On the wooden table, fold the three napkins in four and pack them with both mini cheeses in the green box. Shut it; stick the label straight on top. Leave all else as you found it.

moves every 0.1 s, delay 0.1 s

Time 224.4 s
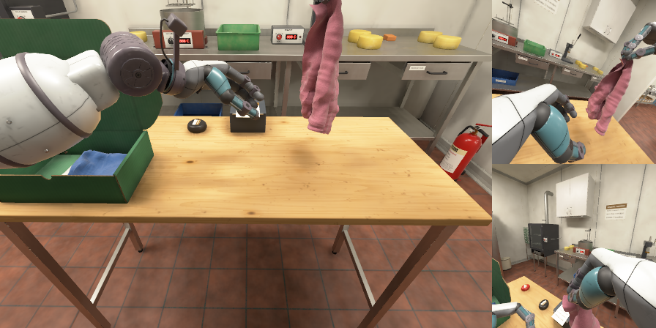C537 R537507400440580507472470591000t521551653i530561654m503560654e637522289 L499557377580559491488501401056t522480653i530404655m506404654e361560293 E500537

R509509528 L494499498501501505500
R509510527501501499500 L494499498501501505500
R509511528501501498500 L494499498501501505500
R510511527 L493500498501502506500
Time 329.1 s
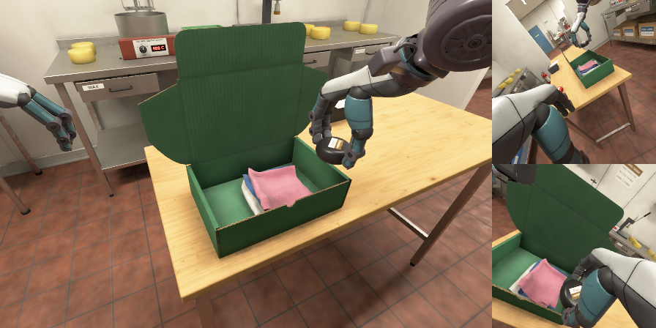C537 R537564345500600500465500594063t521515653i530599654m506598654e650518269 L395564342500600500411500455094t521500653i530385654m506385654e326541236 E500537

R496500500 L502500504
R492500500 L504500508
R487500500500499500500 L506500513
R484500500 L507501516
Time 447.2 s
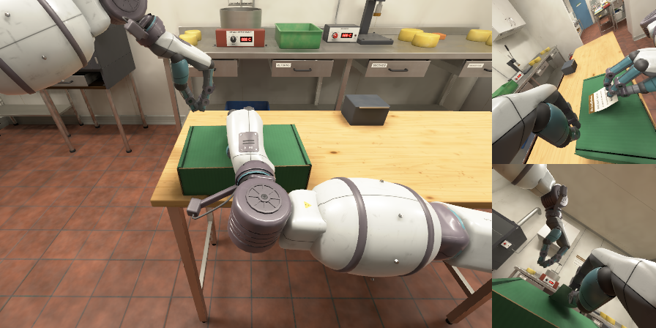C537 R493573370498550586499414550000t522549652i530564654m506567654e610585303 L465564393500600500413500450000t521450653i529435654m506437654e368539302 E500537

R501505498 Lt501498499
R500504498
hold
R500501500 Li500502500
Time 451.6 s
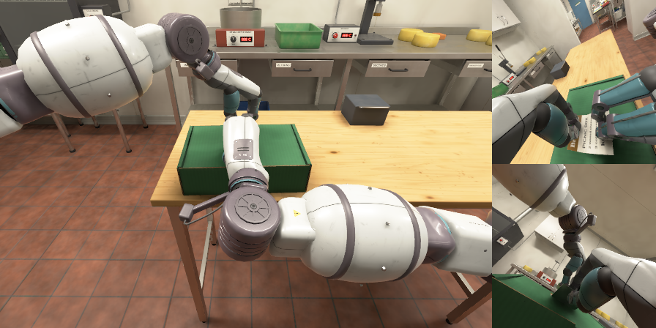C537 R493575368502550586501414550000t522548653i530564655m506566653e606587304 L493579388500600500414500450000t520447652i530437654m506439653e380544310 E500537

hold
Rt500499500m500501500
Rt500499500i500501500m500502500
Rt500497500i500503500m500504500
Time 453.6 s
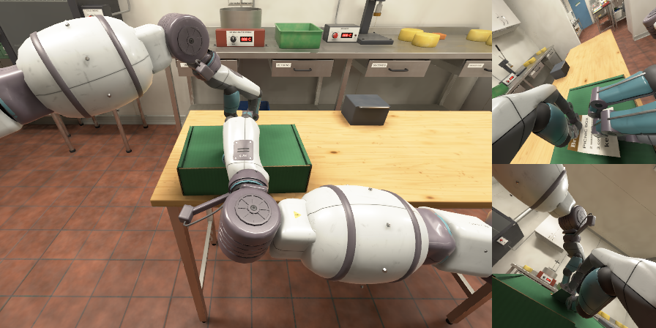C537 R493575367502550586501414550016t521539653i530575654m506575654e606587304 L493579388500600500414501450000t520446651i533438654m506439653e380544310 E500537

R500499483e500502499 Lt500503500i500498500m499497501
R502495481498499500500e502500499 Li500498501
R505490482497497500500t500502500e509495497 Lm500499501
R510485487495495500500e517488495 Lt502489497i499507498m501503499
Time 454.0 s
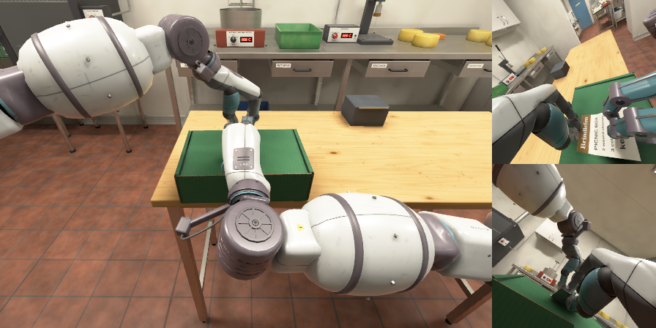C537 R493574359500552586500414552015t522540653i530575654m506575654e608587304 L493579388500600500413501450000t519450651i531436654m505436654e380544310 E500537

R516483497494493499500e528480490 Lt504477491i499514493m501507496
R521483504494492499500e537475485 Lt505472488i498519491m501509495
R526481507494491499500t499500500
R528481508493490499500t499499500
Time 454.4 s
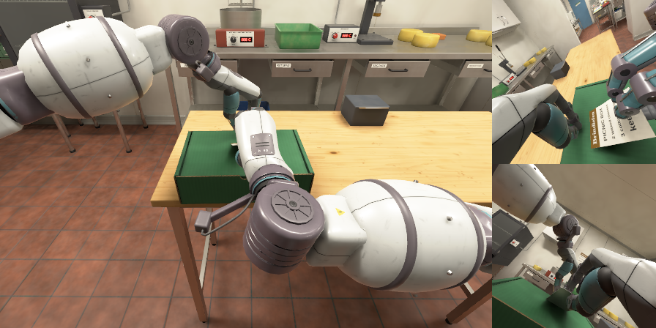C537 R500567358493558581494419558014t522541653i530575654m506575654e622577298 L493580388500600500414501450000t518446650i529438653m505438653e380544310 E500537

R530482509494490500500e546469468 Lt507475489i501519491
R531485510494491500500e544469466 Lt507478490i503517492m501507496
R530487510494492500500e538473466 Lt506485494i503512495m501505498
R529489509495494500500t500499499e532478468 Lt503493497i499506498m501502499
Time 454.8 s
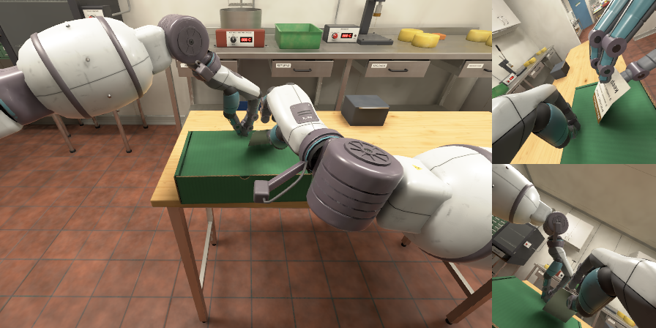C537 R510561361484565575485424563014t521540653i530575654m506575654e636567288 L493580388500600500414501450000t518445650i532438653m505438653e380544310 E500537

R528490508497496500500e526481471 Lt501503501i496496502m501499501
R527492508497497499500 Lt501508502i498494502m500498501
R528492508497498499500 Li500495502
R528493509 Lt501507501m499498501
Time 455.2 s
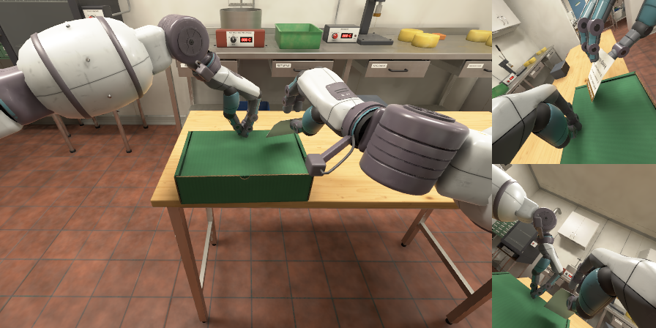C537 R522557364480569569480428566015t521539653i530575654m506575654e648559276 L493580388500600501414501450000t518444650i531439654m505436654e380544311 E500537

R529493509498499500500t501500501
R529494508497498499500 Lt501506501
R529494508497498499500e515484475 Lm500498501
R529495508497498500500e514485475 Lt501496499i501500500m500501500
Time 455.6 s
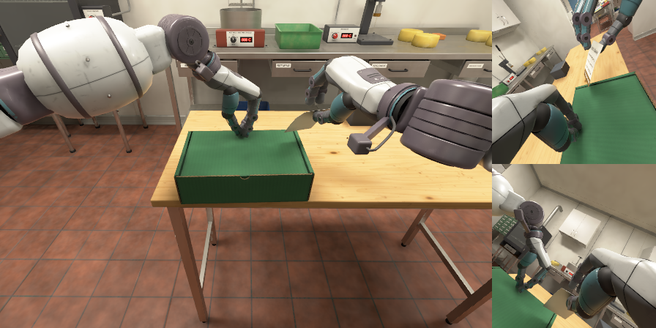C537 R536554368479572566477431569016t521539653i530575654m506575654e656552263 L493580388500600501414501450000t518451650i532438654m504436654e380544311 E500537

R528496509497498500500 Lt502484494i500507496m501505498
R527496508498499499500 Lt504473488i499515492m501509496
R525497507498499499500 Lt503478490i499513493m501507496
R522498506 Lt502488495i497505498m501504498
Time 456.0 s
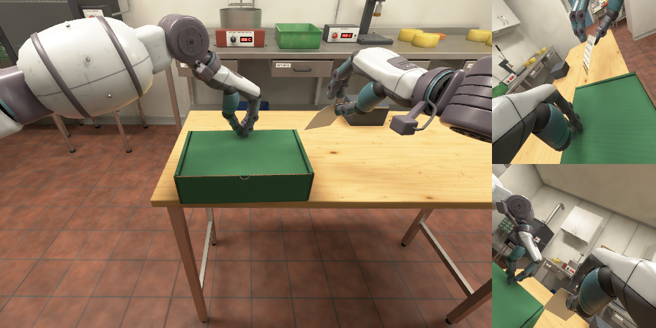C537 R546552371478575563476433570015t522539653i530575654m506575654e659549256 L493580388500600501414501450000t519444648i535441652m505438653e380544310 E500537

R518499506499499500500 Lt501500500i497497502m501502500
R515500505499499499500 Lt499507503i498493504m501500501
R511500504499499499500t500501500 Lt499512503i499493503m500498501
R508500503499500500500 Lt499511503i500494502m500498501
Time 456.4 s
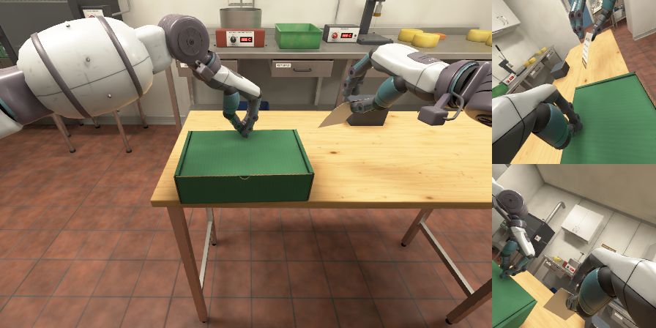C537 R554552373478576561474435571015t522539653i530575654m506575654e662547250 L493579388500600501414501450000t519441647i533440653m505437654e380544311 E500537

R504500501 Lt499511503i501494502
R502500500 Lm500498501
hold
Lt501496499i501500500m500501500
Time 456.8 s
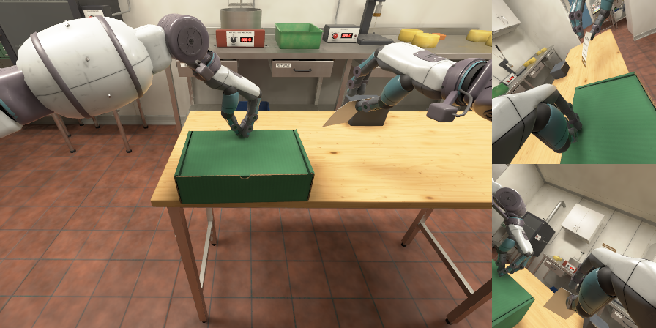C537 R557552374478576561474436572014t522540653i530575654m506575654e662547249 L493579388500600501414501450000t518451650i533438654m505436654e380544311 E500537

Lt503482494i499508496m501505498
Lt505472489i498516492m501509496
Rt499499499 Lt504477491i498513493m501507496
L500502501t502488496i496505498m501504498
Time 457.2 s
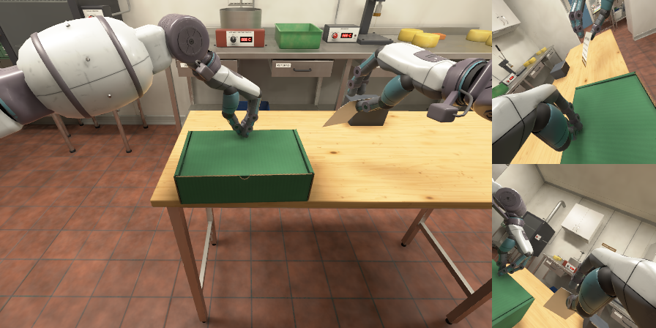C537 R557552374478577561474436572014t522540653i530575654m506575654e662547249 L493579388500600501414500450000t519444648i535442652m505438654e380544310 E500537

Rt499499500 L500502504t501498499i497498501m501502499
L500502506t500505502i497494503m500500501
L500502508t499511503i498494503m499498501
L499502509i500495502
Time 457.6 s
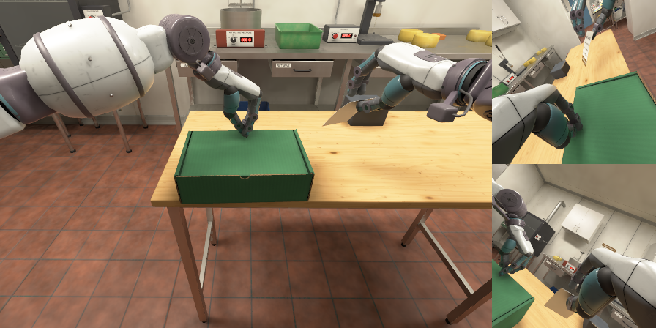C537 R557552374478576561474436572016t521539653i530575654m506575654e662547249 L493579389500600500414500450000t519441648i533440653m505437654e381544311 E500537

L499503510e505499503
L500503510t500508502i501495501m500497501e505497503
Rt500501500 L500503510
L500502509t500507502i502494502m499497502
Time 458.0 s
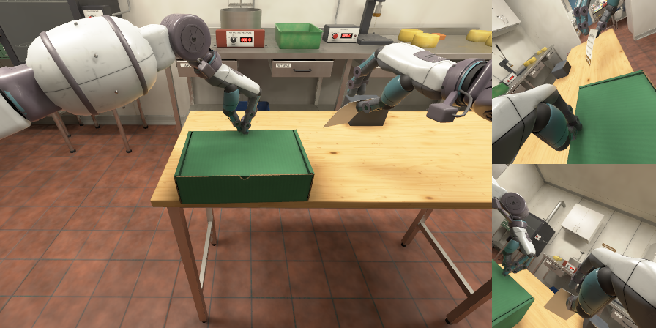C537 R557552374478576561474436572016t521539653i530575654m506575654e662547249 L493580393500600500414500450000t518445648i532440654m505437654e383544312 E500537

Rt501501500 L499502510
L499503510m500501500
L500504509t502489496i500503498m501505497
L500504509t504477491i498511494m502509495
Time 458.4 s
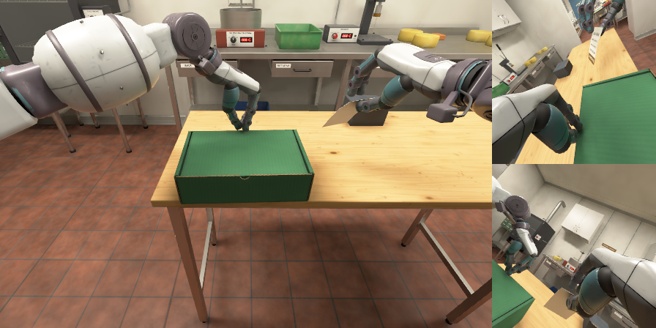C537 R557552374478576561474436572015t521540653i530575654m506575654e662547249 L493579397501600500413501450000t518452650i533438655m504434655e385544313 E500537

L499504508t505472489i497515492m502510495
L499503506t503483494i498509495m501506497
Lt502494498i496501499m501504498
Lt500503501i497496502m501502499
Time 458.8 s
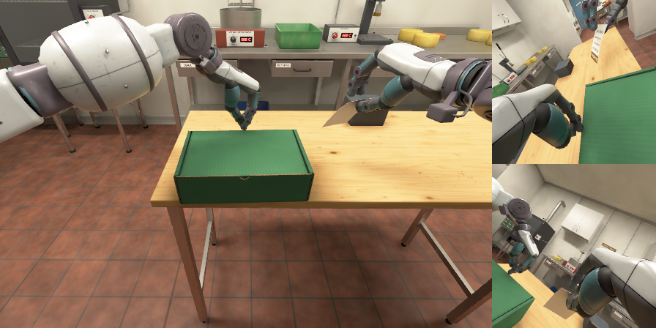C537 R557552374478577561474436572015t522540653i530575654m506575654e662547249 L493580399500600500413500450000t520439647i535445651m504437654e386544314 E500537

Lt499509503i498492503m501500500
Rt500499500 Lt499511503i500493503m500499500
Li501494503m500499501
L500501501t499510503
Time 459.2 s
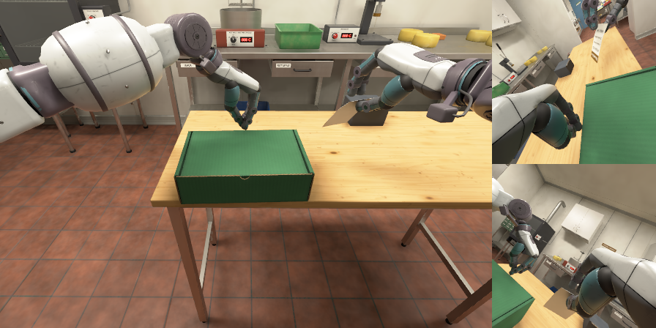C537 R557552374478576561474436572015t522540653i530575654m506575654e662547249 L493580399500600500414500450000t518442647i532441653m505436654e386544314 E500537

Lt499510503i502493503
Lt500507502
Lt502492497i499506497m500504498
Lt504479492i498515493m501508496
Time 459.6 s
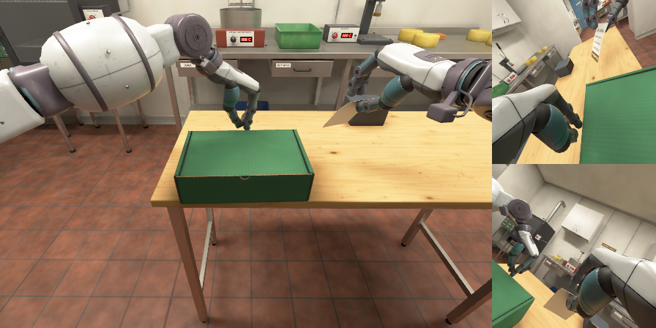C537 R557552374478577561474436572016t521539653i530575654m506575654e662547248 L493580400500600500414500450000t517451650i534434656m505435655e386544314 E500537

Rt500501500 Lt505472489i496519490m501510495
L499496499t504480492i498510494m501507496
L499491497t504489496i501504497m501505497
L498486494t505498499i505500500m501503498
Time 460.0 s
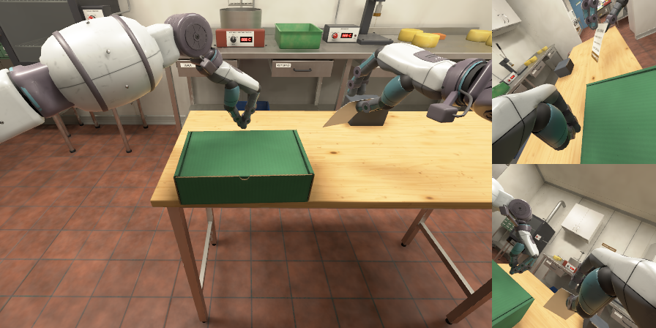C537 R557552374478577561474436572015t522540653i530575654m506575654e662547249 L493580399500600500414500450000t514443648i528442653m504435655e386544314 E500537

L497483491t502506502i500493503m501501500
L496485487t501509503i500492504m500500501
L496489482e489492494
Rt499500500 L494493476e483493490
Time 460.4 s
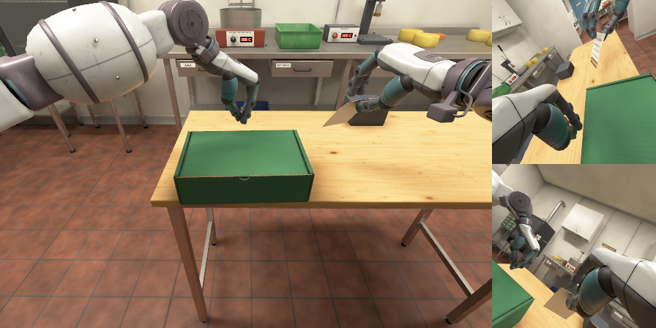C537 R557552374478576561474436572015t522540653i530575654m506575654e662547249 L492574396500600501414500450000t518446649i533438655m504435655e384542313 E500537

L494495471t501493498i499506498m501503498e482496489
L494497466t503480492i497514493m502507495e480499487
L495497462t505472488i496520490m502510494e478498485
L495498460499500500500t504480492i497512494m501507496
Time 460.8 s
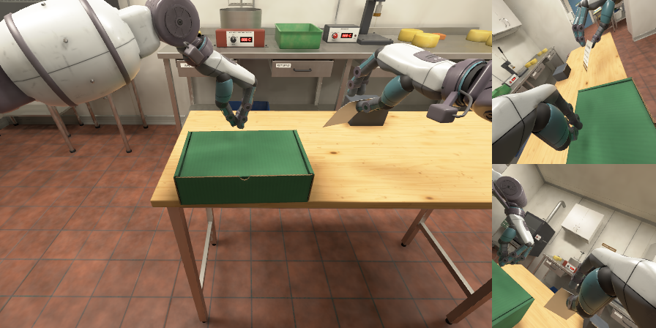C537 R557552374478576561474436572015t521540653i530575654m506575654e662547248 L489571384500600501414500450000t519446649i533439654m505437654e376540308 E500537

L495498460t503489496i501508497m500504498
Rt500499500 L496499461t504497499i505504499m500502499
L496500462t501505501i500498501m500500501e482497485
Rt501499500 L496502460t500508502i499495502m500499501
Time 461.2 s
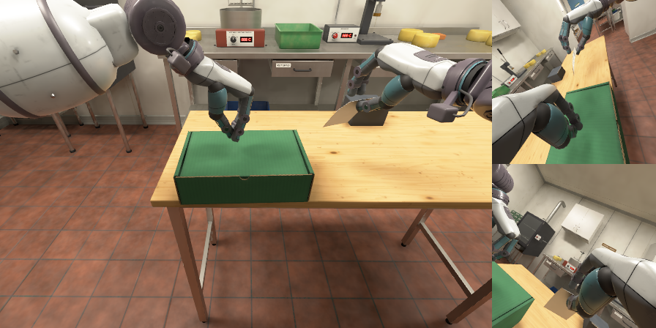C537 R557552374478576561474436572015t521540653i530575654m506575654e662547249 L487570366500600501414500449000t518443649i534440654m504436654e367540301 E500537

L495503458
Rt501500500 L496506458
L496506460t502493498i499506497m501503498e483500484
Rt500501500 L497509466t504480493i498515493m501507496
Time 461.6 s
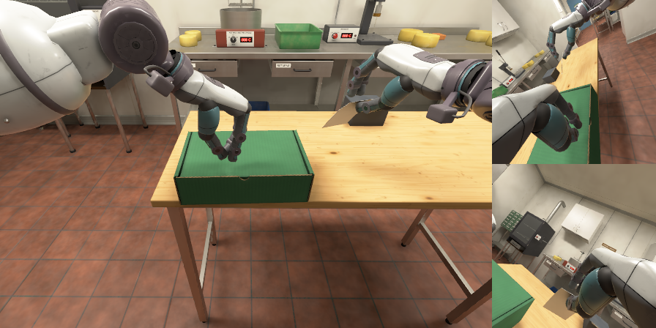C537 R557552374478576561474436572016t522539653i530575654m506575654e662547249 L485572347500600501414500449000t518450650i533435656m504435655e357540292 E500537

L498510474t505472488i497519490m502510494
L500515483t504480492i497513494m501507497
L500519490t503489495i500509496m501504498
L500523495t505496499i506505499m500502499
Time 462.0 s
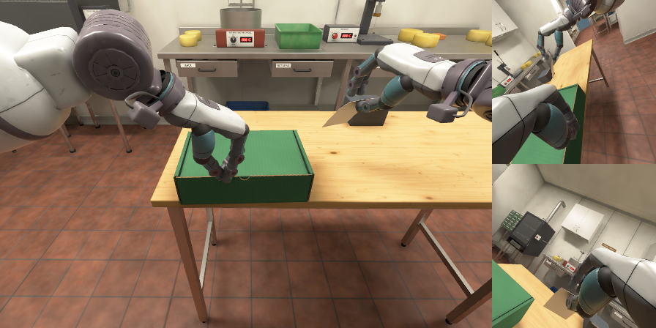C537 R557552374478576561474436572015t522540653i530575654m506575654e662547249 L485576337500600501414500449000t516444649i526437654m505436654e355541290 E500537

L500523497t501504501i500499501m500499500
L500520499t500508502i499496502m500499501e498507498
L500515500e498503498
L500509501
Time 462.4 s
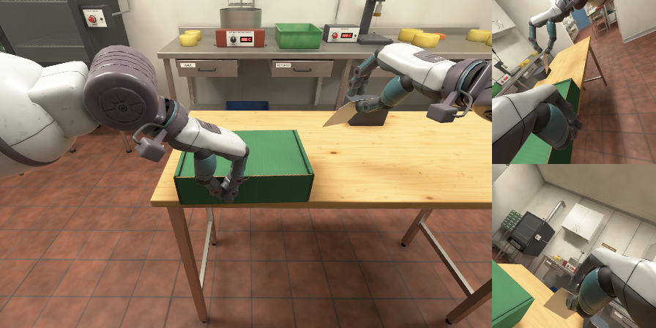C537 R557552374478577561474436572015t522540653i530575654m506575654e662547249 L485586335500600500414500450000t518446650i532436655m505435655e354545288 E500537

L500504503t502493498i499506497m500503498
L500501505t504479493i499515493m501507496
L500500507t505472488i498519490m501510494
L500500509t504479492i498513494m501506497
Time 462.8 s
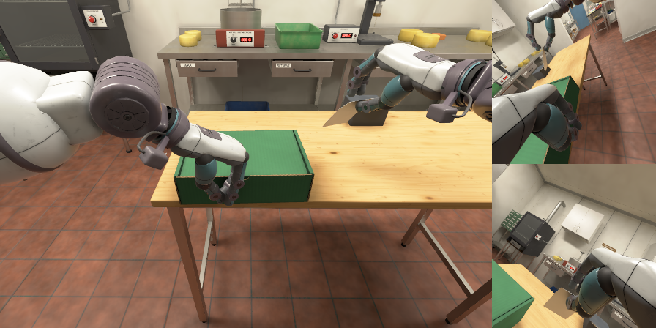C537 R557552374478577561474436572015t522540653i530575654m506575654e662547249 L485588337500600500414500450000t519445650i533439654m505438654e354546289 E500537

L500500511t503489495i500509496m501504498
L499501512t505496498i506506498m501501499
Rt499500499 L499501512t501504501i499499501m500499501
L500501511t500507502i499496502m500498501
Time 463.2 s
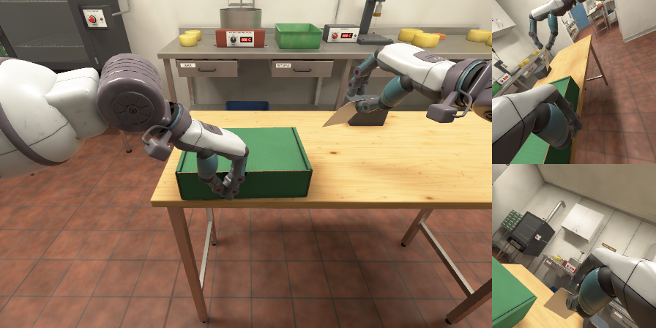C537 R557552374478577561474436572015t522540653i530575654m506575654e662547249 L484588341500600500414500450000t519444649i533438654m505437654e355547290 E500537

Rt499499500 L500501511m500498501
L500501511
L500501511t501499500i499502499m500500499
L500501510t503485495i499511495m501504498
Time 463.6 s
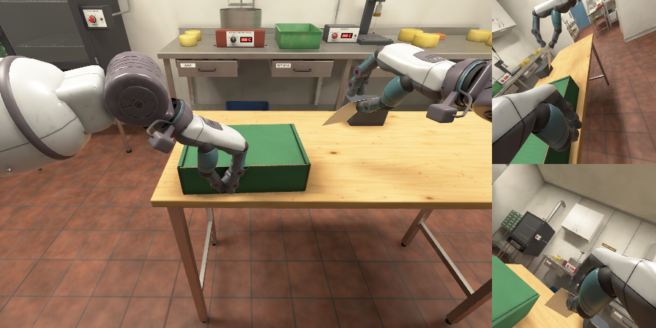C537 R557552374478577561474436572016t521539653i530575654m506575654e662547249 L484588345500600500414500450000t519451651i532435655m505436654e356547291 E500537

L500501509t504474490i498518492m501508496
Rt500501500 L499501507t504474489i498517492m501508496
L499501506t503484493i496510495m500505497
Rt501501500 Lt501496498i496500500m500503499
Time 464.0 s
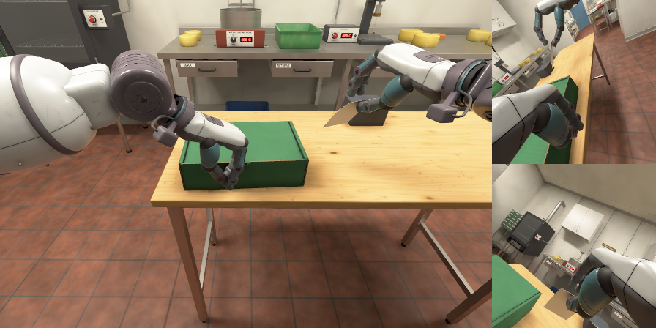C537 R557552374478577561474436572016t521539653i530575654m506575654e662547249 L484589349500600500414500450000t520441648i535444652m505438653e357548292 E500537

Lt500504501i496495502m500501500
Lt500510503i498494503m500498501
Lt500510503i500495502
Lt500509502m500498501
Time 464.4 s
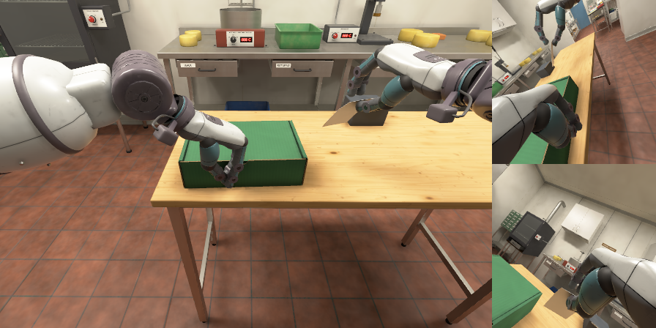C537 R557552374478577561474436572015t521540653i530575654m506575654e662547249 L484589350500600500414500450000t518443648i532439654m504437654e358548292 E500537

L500496499t500511502i502493502m499496501
L499491497t500515503i503487503m499491502e498492499
L497485496t500513502i502484503m500489501
L495481496t501509501i500490500m501491500
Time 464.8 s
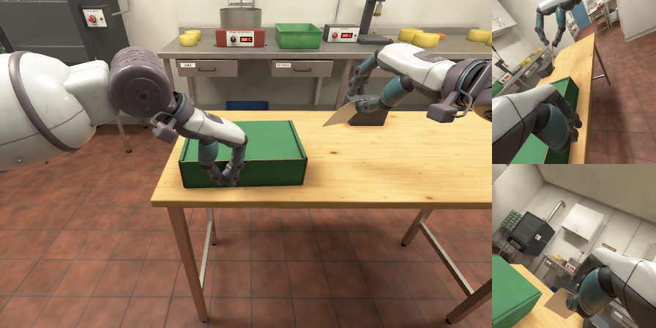C537 R557552374478577561474436572015t521540653i530575654m506575654e662547248 L484587349500600500414500450000t518453650i534432656m504432655e357546292 E500537

L490475499500501500500t501504501i499494499
L484471504t502501501i498501498
L478470510499502500500i497501499m501500500
L475472514499502500500t501499501i497502499e493489492
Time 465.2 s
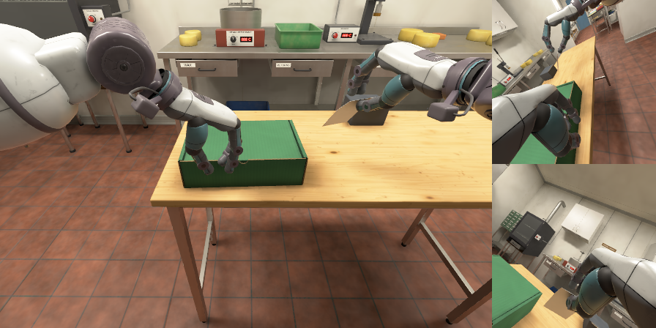C537 R557552374478576561474436572015t521540653i530575654m506575654e662547249 L479575349500600500413500451017t519461652i533422656m505424655e354541289 E500537

R497500501 L478479517500502500500e495491494
R493500501501501500500 L484487518500503500500t501499500e498495498
R489501502502502500500 L488493522500503500500t501499500
R486502503503503501500t500500501 L490495526500503500500i499501499m500501499
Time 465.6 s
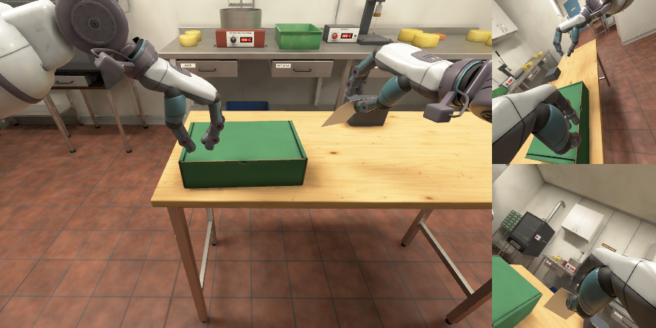C537 R555552374478576561474435572015t521540653i530575654m506575654e662547250 L471568356500600500411500454016t520460653i530424655m505424655e353539288 E500537

R481502503504504501500e493506518 L492496529500503501500
R478503503504504500500 L492496532500503501500
R474501503505505500500 L493496536500503500500
R471502503505506501500 L494497539501504500500e516499516
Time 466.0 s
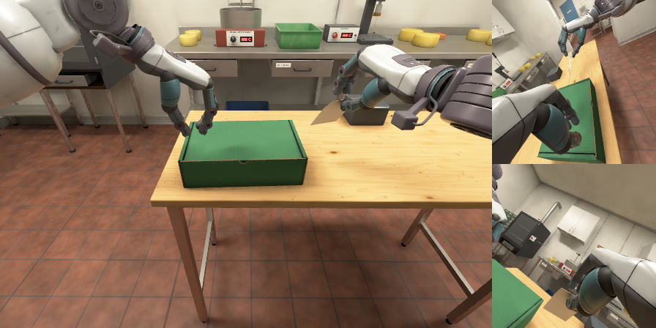C537 R548552375481573566478431569015t521540654i530575654m506575654e659550257 L467565367500600500409500458014t521459653i530425654m505425654e357539292 E500537

R470503504506506501500t500500499 L494499541501503500500e519497518
R470504504506506501500 L495499542501503500500e521498519
R470503503506506501500t500499499 L498499538e523499520
R470504502505505501500 L499500533500502501500e521500516
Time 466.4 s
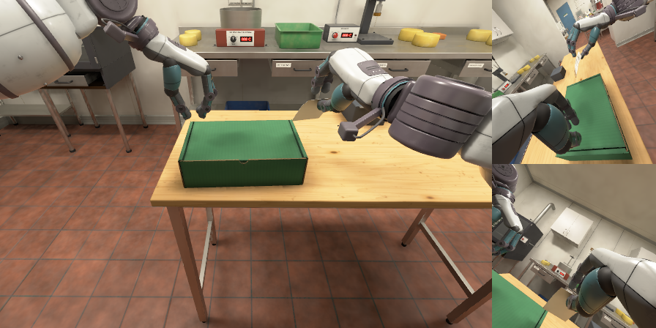C537 R534552377486566574486425565015t521540653i530575654m506575654e648558275 L464564387501600500407501463014t521459653i530425654m505425654e367539301 E500537

R470504502505505501500 L499499526e518498514
R470504502505505500500 L500500519501501500500e512498509
R469506502504504500500 L500501511
R469505502504504500500
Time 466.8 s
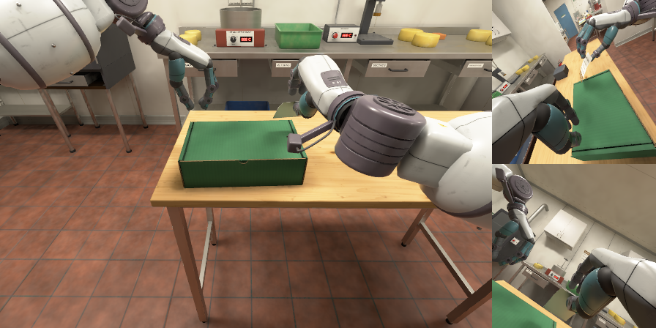C537 R523554378491561579491421560016t521539653i530575654m506575654e639564285 L464564397500600499406500465014t521459653i530425654m505425654e372539305 E500537

R470506502505504501500e468516527
R470505502505505501500e468514526
R470507501504505500500t500501501e466515525
R471507501504504500500e466515522
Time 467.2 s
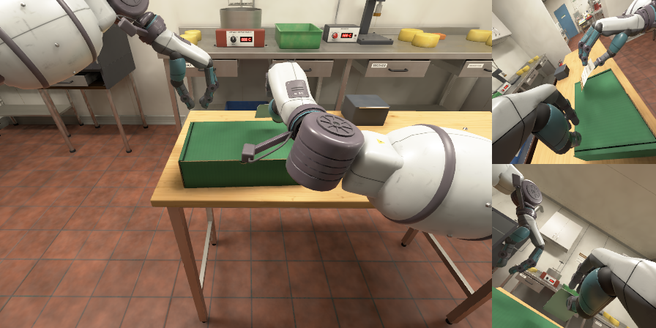C537 R509557379496555583496416555016t521539653i530575654m506575654e622573299 L464564398500600500406500465014t521459653i530425654m505425654e373539306 E500537

R473507500504503500500e469514518
R475506500503503500500e472510516 L500499500
R479506500e477509512
R483505500501501500500e482506509
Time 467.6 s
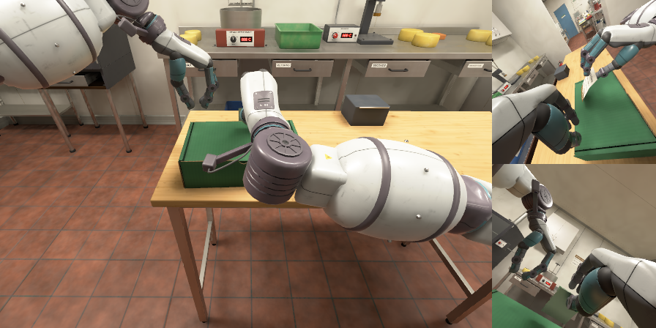C537 R499559379499551586499414551015t521540654i530575654m506575654e612577305 L464564398500600500406500465014t521459653i530425654m505425654e373539306 E500537

R487504500e487504507
R490503500t499500499e490503505
R495502500e494502502
Re498501500
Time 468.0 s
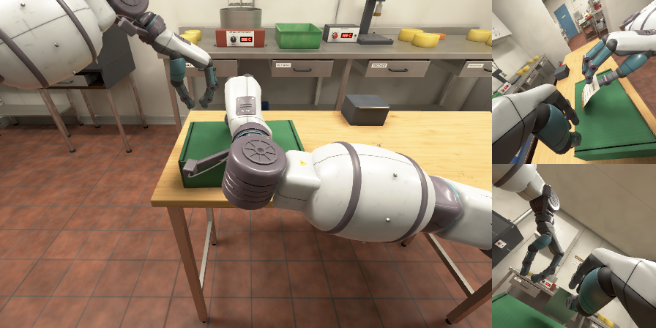C537 R492561379500550586499414550015t521540653i530575654m506575654e606579308 L464564398500600500406500465014t521459653i530425654m505425654e373539306 E500537

Rt500499500
hold
hold
hold
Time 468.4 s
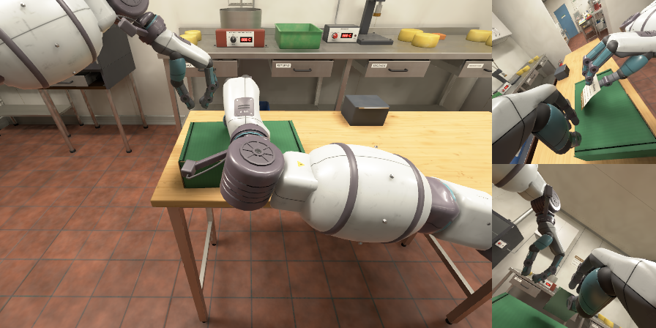C537 R492561379500550586499414550015t521539653i530575654m506575654e605579308 L464564398501600500406500465014t521459653i530425654m505425654e373539306 E500537

hold
Rt501500500
R501502500
R501504500500499501500
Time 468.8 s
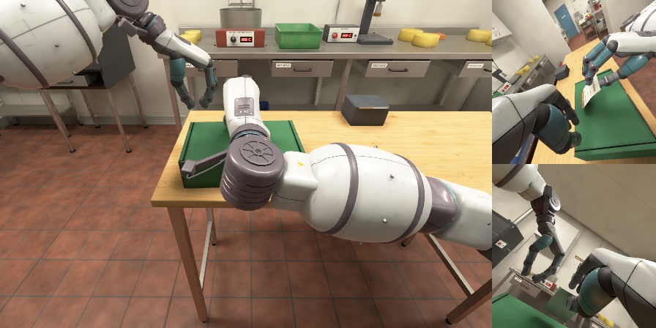C537 R492561379500550586499414550015t521539653i530575654m506575654e606579308 L464564398501600500406501465014t521459653i530425654m505425654e373539306 E500537

R501506500
R502506500500498500500
R501507500
R501508499e504501497
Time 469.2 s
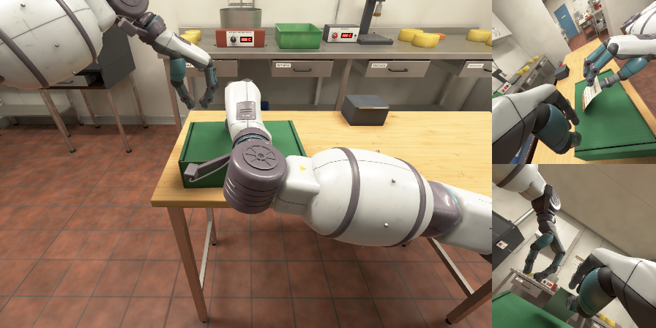C537 R493563379498550586499414550015t522539653i530575654m506575654e607581307 L464564398501600500406501465014t521459653i530425654m505425654e373539306 E500537

R500509499e503501498
R500509499
R500509498
R500507497
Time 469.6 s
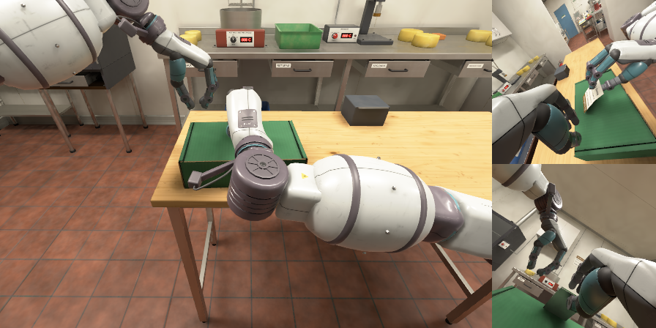C537 R493567379498550586499414550015t522539653i530575654m506575654e608582306 L464564398501600500406501465014t521459653i530425654m505425654e373539306 E500537

R500507496
R500508495
R500508495
R500507495
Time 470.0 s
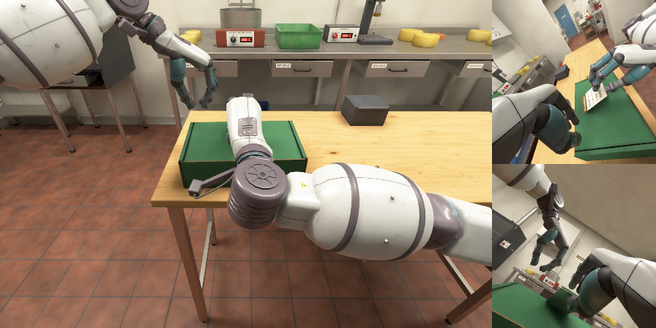C537 R493570377498551586499414550015t522539653i530575654m506575654e608584304 L464564398501600500406501465014t521459653i530425654m505425654e373539306 E500537

R500507495e503501499
R500508496
R500508497
R500506498
